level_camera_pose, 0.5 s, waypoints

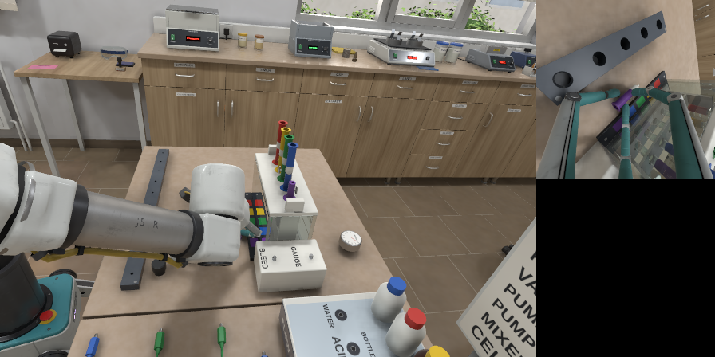R -28 507 540, 6 80 60, 76 -43 49, 26, tips 0 -19 199, 17 10 199, -17 10 199. Base. Camera 526, 6 55 83, 100 -10 0
R493627385506580560576457549026t500500500i500500500m500500500 B500500500

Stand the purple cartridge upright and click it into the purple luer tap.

R493628385506580560576457549001t500507498i490494498m511494497
